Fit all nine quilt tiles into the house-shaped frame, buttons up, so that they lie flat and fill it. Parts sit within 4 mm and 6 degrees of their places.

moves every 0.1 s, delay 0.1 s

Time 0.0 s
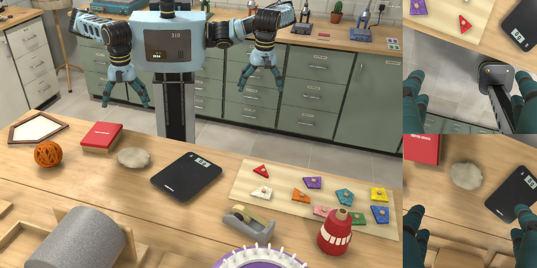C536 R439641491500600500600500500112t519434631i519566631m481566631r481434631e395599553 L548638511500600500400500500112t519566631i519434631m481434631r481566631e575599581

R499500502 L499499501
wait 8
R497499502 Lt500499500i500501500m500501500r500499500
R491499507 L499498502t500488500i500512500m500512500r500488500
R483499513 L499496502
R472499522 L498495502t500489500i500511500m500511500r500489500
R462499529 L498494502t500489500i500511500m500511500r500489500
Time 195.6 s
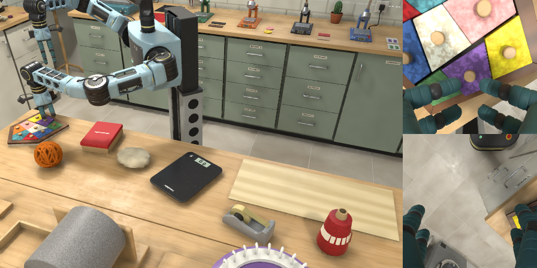C536 R324659625500600500545500411112t519434631i519566631m481566631r481434631e354616694 L335705564505600502454500589022t519519609i519481610m481481609r481519609e404655535

L501499499501500500500
L501501499504500498500t499500500
L501503499507500497500
L502505500509500496500
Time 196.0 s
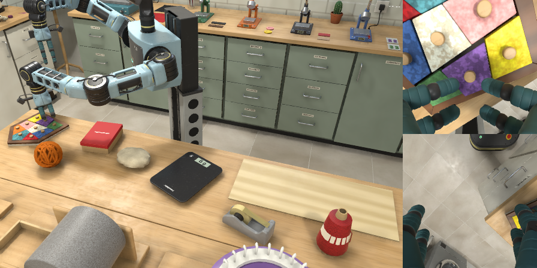C536 R324659625500600500545500411112t519434631i519566631m481566631r481434631e354616694 L335705564507600506454498589023t518520609i519481610m481481609r481520609e404655535

L502506500509500496500
L502507501507500496500
L502507501505500498500
L502506501
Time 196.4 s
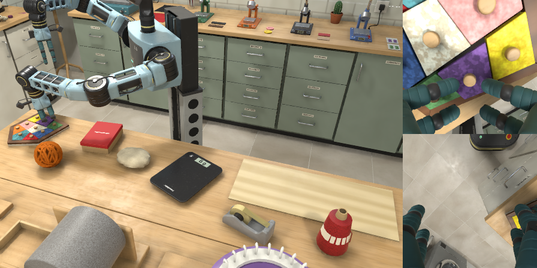C536 R324659625500600500545500411112t519434631i519566631m481566631r481434631e354616694 L335708565511598514454492588023t518520609i519481610m481481609r481520609e403657536

L502505500501500500500
L502503500
Li500499500
Li500499500
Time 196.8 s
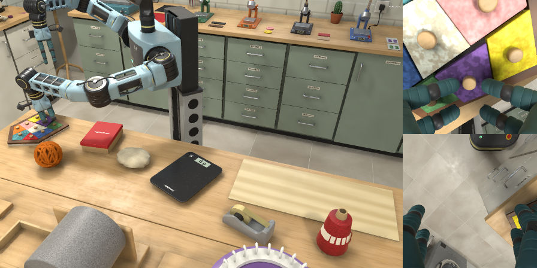C536 R324659625500600500545500411112t519434631i519566631m481566631r481434631e354616694 L336709565511598515454492588022t518519609i519481609m481481609r481520609e404658536

hold
hold
Lt500495501i500504501m500505500r500495500
hold
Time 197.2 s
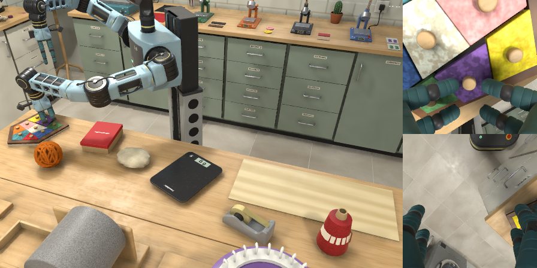C536 R324659625500600500545500411112t519434631i519566631m481566631r481434631e354616694 L336709565511598515454492588021t518518609i519481608m481481609r481519609e404658536

Li500504501m500505500r500495500
Lt501495500i500505500m500505500r500495500
Lt501495500i500505500m500505500r500495500
Lt500495500i500500501m500505500r500495500
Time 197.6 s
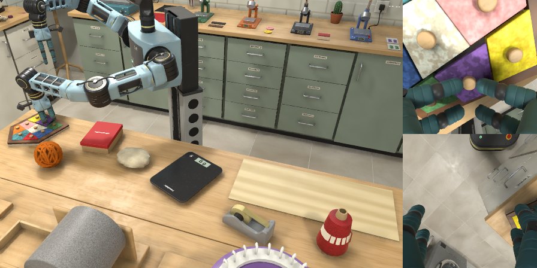C536 R324659625500600500545500411112t519434631i519566631m481566631r481434631e354616694 L336709565511598515454492588010t519512609i519486609m481488609r481513609e404658536

Lt500501500i500499500m500505500r500495500
Lm500505500r500495500
Lm500505500r500495500
Lt500498500i500502500m500501499r500499499
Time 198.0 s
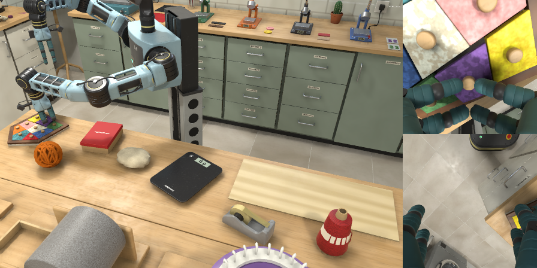C536 R324659625500600500545500411112t519434631i519566631m481566631r481434631e354616694 L336709565511598515454492588011t519512608i519485609m481493610r481507610e404658536

Lt500497499i500504498m500502497r500498497
hold
Lt500497499i500504498
Lr500498498
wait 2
L501500499
L501499498
L500499498500499500500
L499499497498498500500
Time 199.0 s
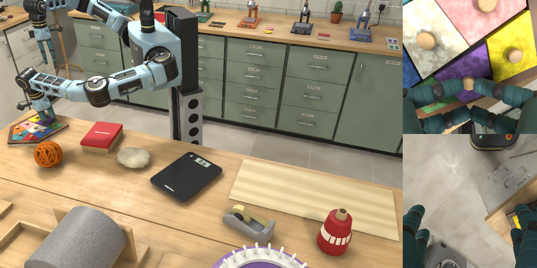C536 R324659625500600500545500411112t519434631i519566631m481566631r481434631e354616694 L335709565511598515454492588009t519511609i519486609m481494608r481506608e404658537

L499499498496498501500
L500500499494499503500
L501502501493499505500
L502503500492500506500
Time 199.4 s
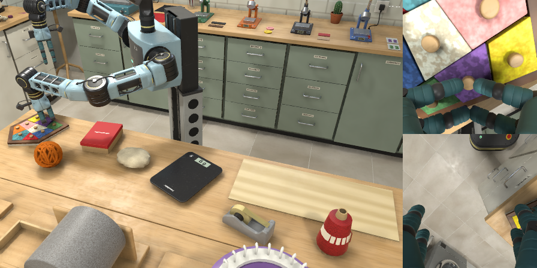C536 R324659625500600500545500411112t519434631i519566631m481566631r481434631e354616694 L335709564508599510452496588009t519511609i519486609m481494608r481506608e404657536

L502503500493500505500
L502503500495500503500
L502502500497500502500
hold
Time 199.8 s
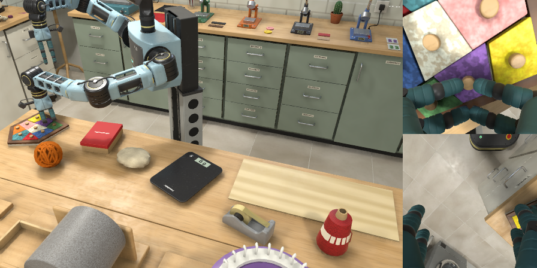C536 R324659625500600500545500411112t519434631i519566631m481566631r481434631e354616694 L335710564504600503452499588009t519511609i519486609m481494608r481506608e404657535

L501500500
L501500500
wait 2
Lt500499499i500502499r500499499
L502499500t500501500i500500501m500501500r500501500
L502498500t500502500i500498500m500498500r500502500
L502496500t500504500i500495500m500495500r500504500
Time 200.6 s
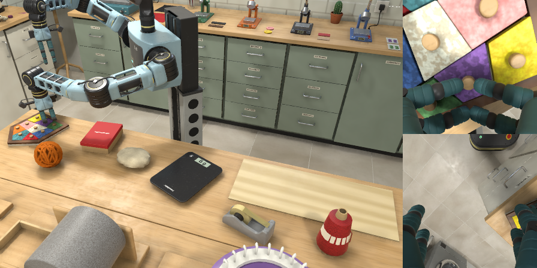C536 R324659625500600500545500411112t519434631i519566631m481566631r481434631e354616694 L335710564503600502452499588011t519512609i519485609m481493608r481508608e404657535

L501491500t500510500i500489500m500486500r500513500
L501484499t500519506i500478510m500478507r500522507
L502473499t500525517i500474521m500468521r500532521
L503462499t500534521i500463520m500463522r500537522
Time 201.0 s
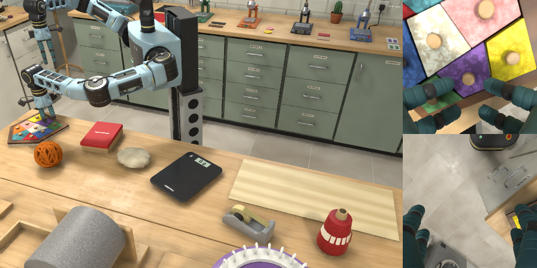C536 R324659625500600500545500411112t519434631i519566631m481566631r481434631e354616694 L335706564503600503452499588048t519531617i519466619m481473616r481527616e404655534

L504448500t500533515i500468512m500465516r500535516
L507437500500502499500
L516434499500505499500i500490500m500484501r500515501e504465494
L528439498500509499500t500505499r500508499e512459484
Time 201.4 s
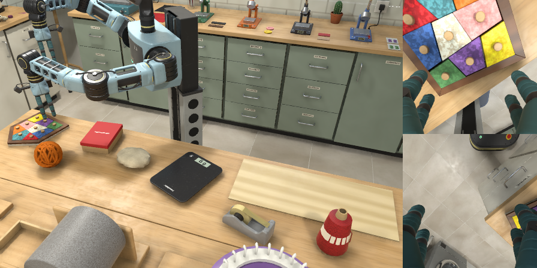C536 R323659625500600500545500411112t519434631i519566631m481566631r481434631e354616694 L336687564503600502454499589112t519563632i519435631m481438632r481562632e404646533

L543457497500513499500e523463471
L553476497500516499500e529475465
L553491497500516499500t500501500e529486467
L546498497500514498500e527489473
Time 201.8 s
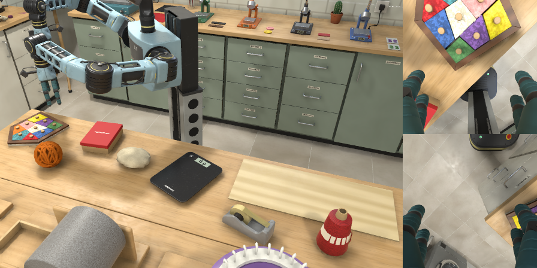C536 R324659625500600500545500411112t519434631i519566631m481566631r481434631e354616694 L351676563503600501469500595112t519566631i519434631m481434631r481566631e413637523

L534500498501511498500e519492482
L523500499501507498500
L513500499
hold
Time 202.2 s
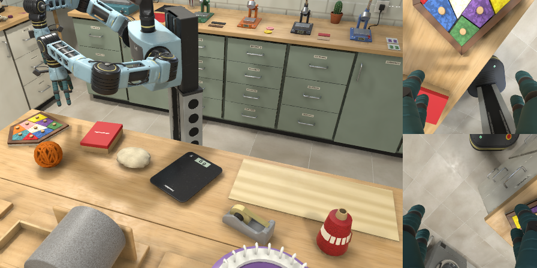C536 R324659625500600500545500411112t519434631i519566631m481566631r481434631e353616694 L360676563504600501478500598112t519566631i519434631m481434631r481566631e419634517

hold
hold
hold
hold
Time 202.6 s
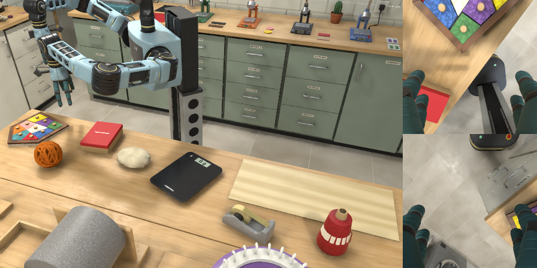C536 R324659625500600500545500411112t519434631i519566631m481566631r481434631e353616694 L360676562505600501479500598112t519566631i519434631m481434631r481566631e419634517

hold
hold
hold
hold
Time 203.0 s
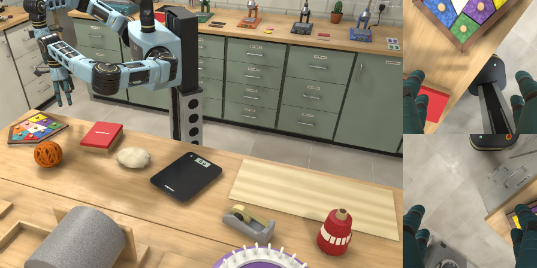C536 R324659625500600500545500411112t519434631i519566631m481566631r481434631e353616694 L360676563505600501479500598112t519566631i519434631m481434631r481566631e419634517

hold
hold
hold
hold
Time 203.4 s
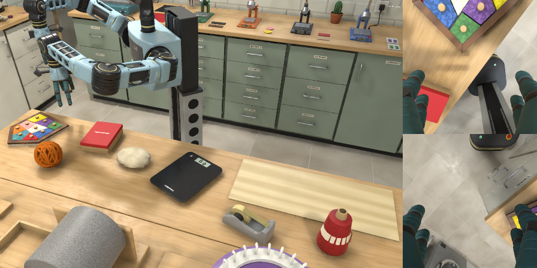C536 R324659625500600500545500411112t519434631i519566631m481566631r481434631e353616694 L360676563505600501479500598112t519566631i519434631m481434631r481566631e419634517

done
